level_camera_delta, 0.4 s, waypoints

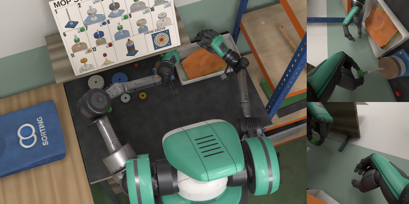R 146 1575 1011, -78 34 53, -24 -94 24, 20, tips 15 29 124, 21 64 125, 4 65 125, -12 64 122, -28 67 109. L -14 1531 905, -46 65 61, -79 1 -61, 10, tips 15 -29 124, 15 -65 125, 7 -45 63, -10 -43 56, -22 -42 51. Base. Camera 1709, -4 91 41, 100 4 0

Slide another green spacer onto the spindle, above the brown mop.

R500500500t500500500i500500500m500500500r500500500l500500500 L500533500503500502490t501488497i503512497m500500500r500500500l501501500 B500500500
